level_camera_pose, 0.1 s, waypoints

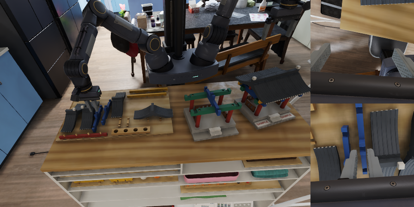R -339 564 596, -1 100 0, -100 -1 -1, 17. L 536 363 809, 0 100 0, -99 0 -14, 110. Base. Camera 650, -5 68 73, 100 8 0
R415641399499600500400499499017 L634591452500600500401500486110 B500500500

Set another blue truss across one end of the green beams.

R415649399
